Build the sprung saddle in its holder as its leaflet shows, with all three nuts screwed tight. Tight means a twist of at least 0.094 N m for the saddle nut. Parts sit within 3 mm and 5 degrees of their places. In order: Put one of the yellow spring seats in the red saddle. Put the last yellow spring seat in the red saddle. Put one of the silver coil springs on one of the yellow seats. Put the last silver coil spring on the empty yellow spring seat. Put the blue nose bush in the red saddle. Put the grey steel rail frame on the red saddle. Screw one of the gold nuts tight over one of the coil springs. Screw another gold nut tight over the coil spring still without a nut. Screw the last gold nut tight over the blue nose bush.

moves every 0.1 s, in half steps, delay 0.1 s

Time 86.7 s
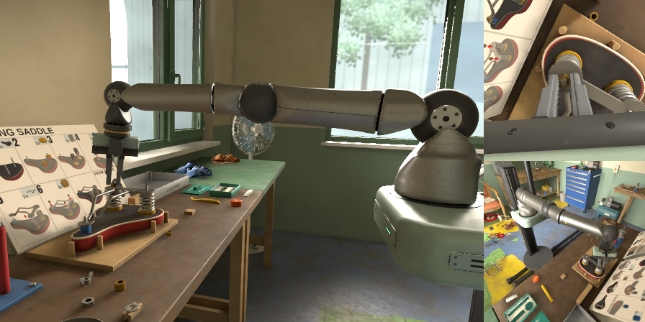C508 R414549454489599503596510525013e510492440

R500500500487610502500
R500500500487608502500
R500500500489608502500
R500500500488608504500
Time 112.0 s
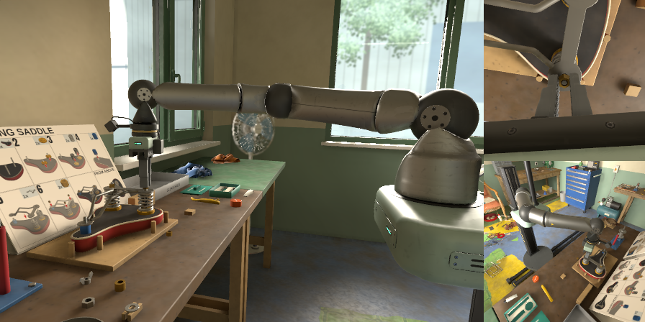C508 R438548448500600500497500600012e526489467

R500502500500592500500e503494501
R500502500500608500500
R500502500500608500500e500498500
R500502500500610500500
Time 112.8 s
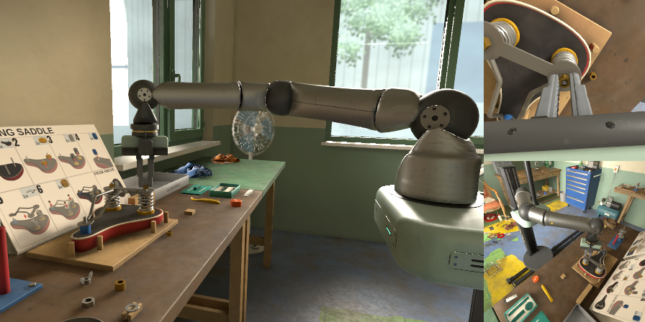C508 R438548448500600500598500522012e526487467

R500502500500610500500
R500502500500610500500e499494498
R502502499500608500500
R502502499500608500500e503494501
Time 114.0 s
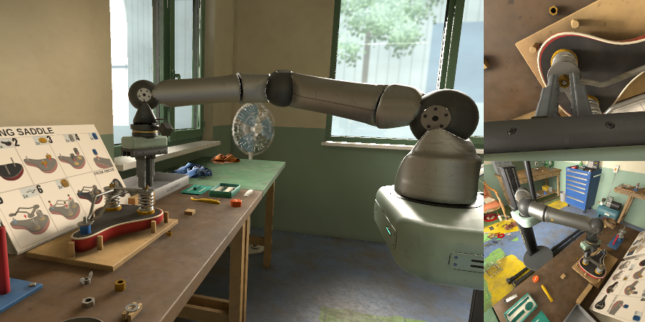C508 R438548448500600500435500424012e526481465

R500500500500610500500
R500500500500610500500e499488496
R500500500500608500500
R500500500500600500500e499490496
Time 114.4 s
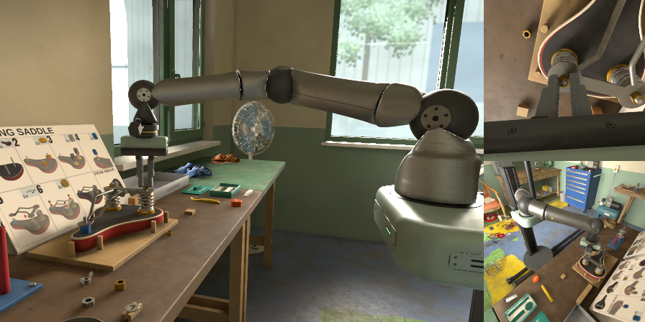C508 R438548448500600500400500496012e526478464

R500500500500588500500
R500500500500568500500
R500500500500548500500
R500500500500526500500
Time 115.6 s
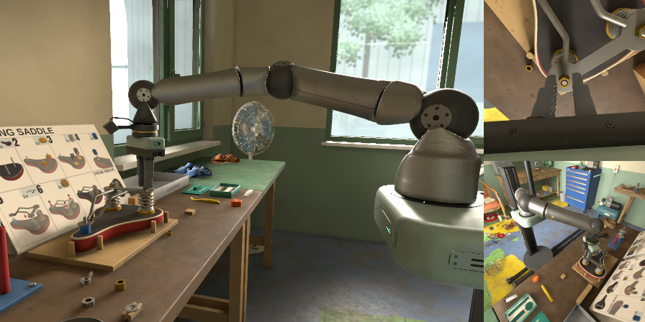C508 R438548448500600500426500567018e526476463

R500498500500454500500
R500498500500414500500e501512504
R500498500500394500500
R500500500500390500500e502514506
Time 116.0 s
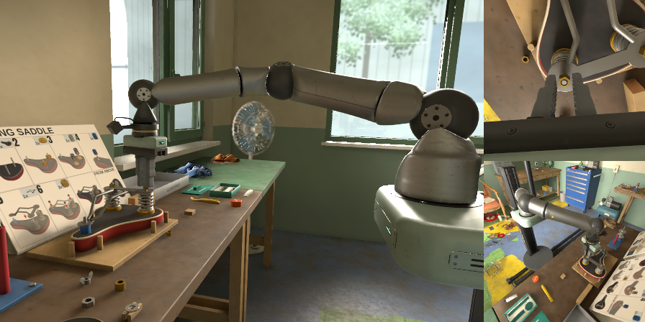C508 R438548448500600500408500539018e526477463

R500498500500392500500
R500502500500392500500e501512504
R500502500500390500500
R500502500500390500500e501514504
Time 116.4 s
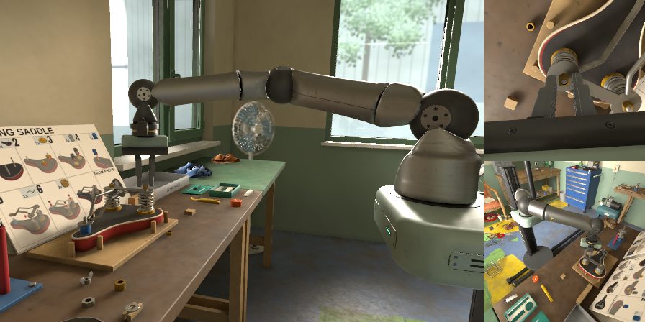C508 R438548448500600500409500458018e526479465

R500498500500392500500
R501500502500392500500e501512504
R500500500500390500500
R500500500500390500500e501516504
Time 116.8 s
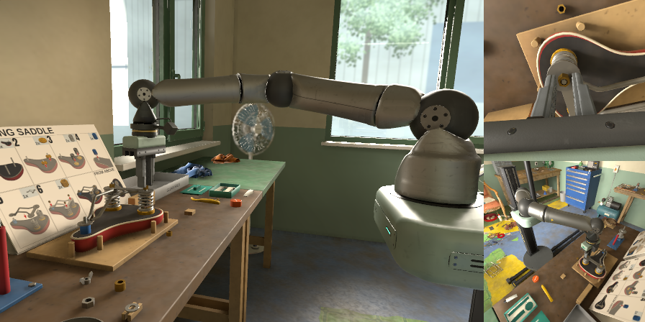C508 R438548448500600500470500405018e526482465

R500498500500390500500
R500502500500392500500
R499502498501392502500e499510503
R500500500501390502500
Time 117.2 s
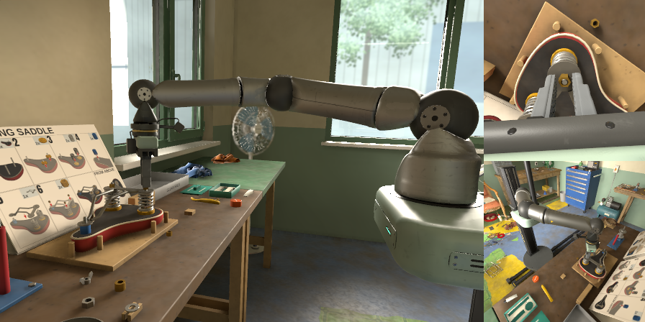C508 R438548448500600500550500413018e526484466

R501500502500390500500e499510503
R500498500500392500500
R499500498500392500500e500506500
R500500500500390500500
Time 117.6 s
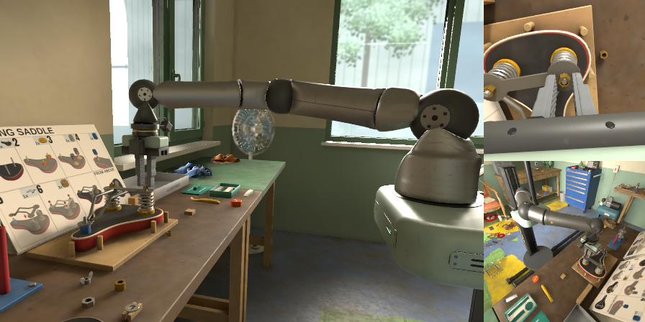C508 R438548448500600500598500478018e526486467

R500502500500390500500e498512501
R500500500501392502500
R500500500501396502500e502504503
R500500500500400500500
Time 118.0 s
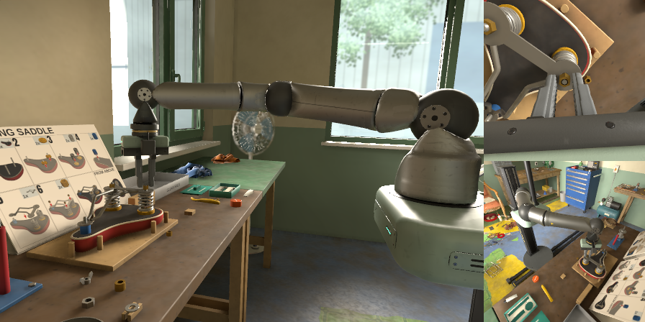C508 R438548448500600500582500557018e526487467

R500502500500410500500e501508502
R500502500500424500500
R501502502500456500500
R500500500500486500500
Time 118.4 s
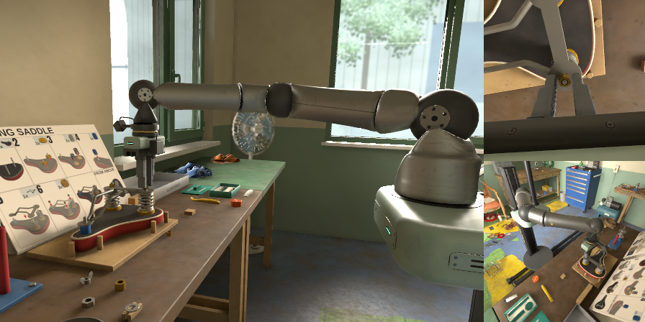C508 R438548448500600500527500596018e526488467

hold
R500500500500500500493
hold
hold
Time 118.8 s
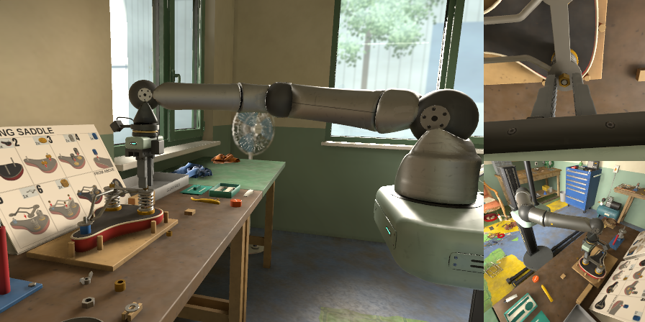C508 R438548448500600500521500598018e526488467

R500500500500500500496
hold
R500500500500500500496
R500500500500508500500
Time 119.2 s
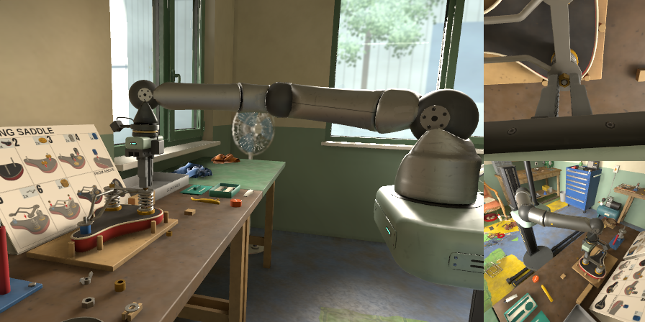C508 R438548448500600500521500598012e526488467

R500500500500546500500e497502499
R500500500500588500500
R500500500500606500500e500498500
R500500500500608500500
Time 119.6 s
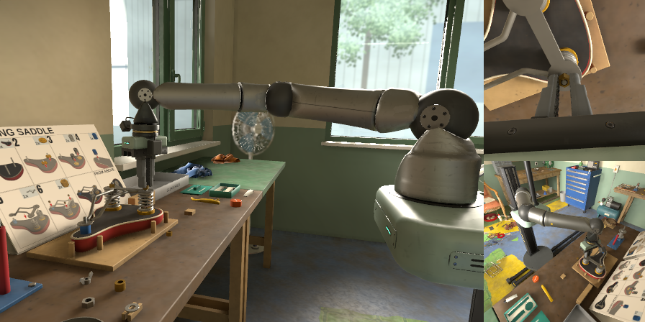C508 R438548448500600500561500579012e527488467

R500500500500608500500
R500500500500610500500e499494498
R500500500500610500500
R500500500499608498500e498496497
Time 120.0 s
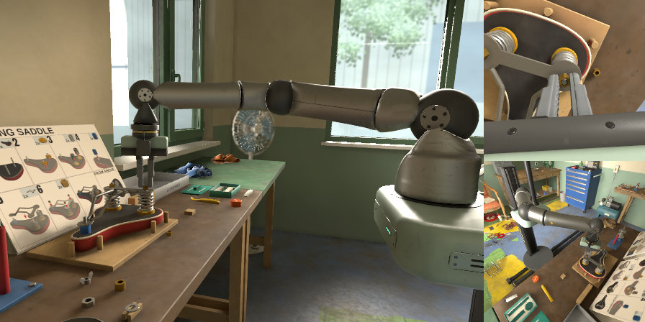C508 R438548448500600500600500508012e527487467

R500500500499608498500
R500500500500610500500e499494498
R500500500500610500500
R500500500500608500500e499494498
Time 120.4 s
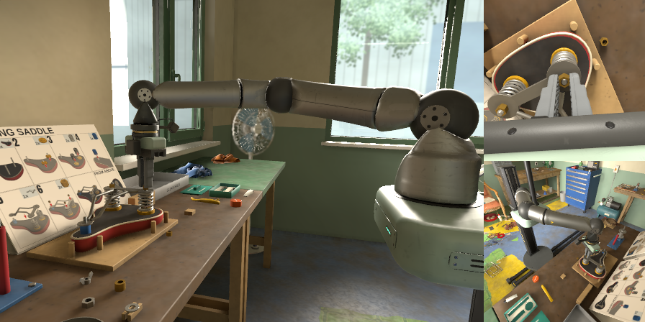C508 R438548448500600500573500432012e526485466

R500500500500608500500
R500500500500610500500e498492497
R500500500500610500500
R500500500500608500500e501490497
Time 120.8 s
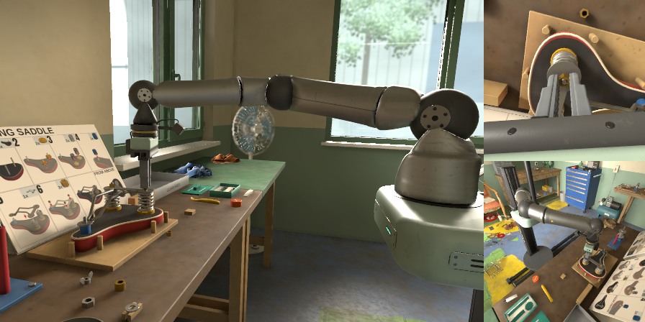C508 R438549448500600500499500400012e526483466

R500500500500608500500
R500500500500608500500e501492497
R500500500500610500500
R500500500498610501500e499492498
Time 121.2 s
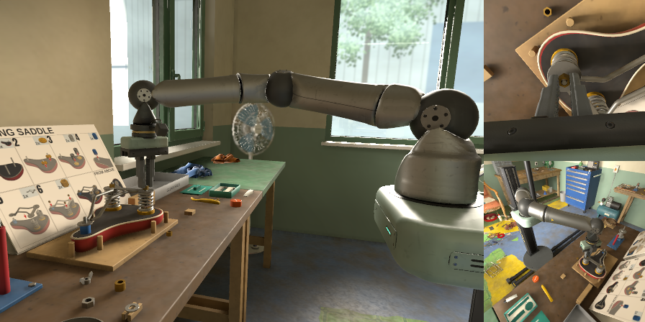C508 R438549448500600500426500433012e526481465

R500500500500610500500
R500500500500608500500e499490496
R500500500500604500500
R500500500500600500500e501492497
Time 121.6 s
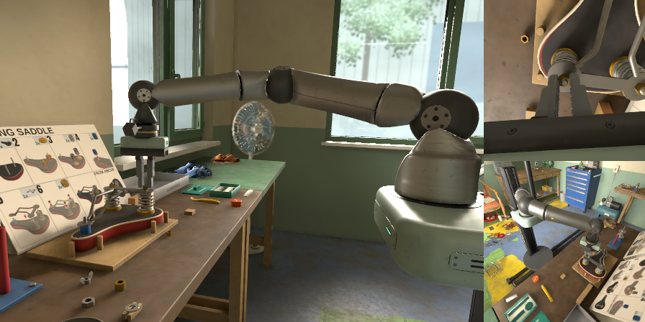C508 R438549448500600500400500509012e526479464

R500500500500590500500
R500500500500576500500
R500500500500544500500
R500500500500514500500
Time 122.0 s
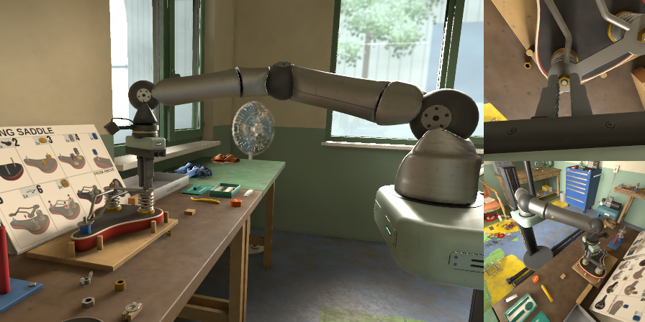C508 R438549448500600500424500565012e526476463

R500500500500502500500
hold
R500500500500500500514
R500500500500500500506
hold
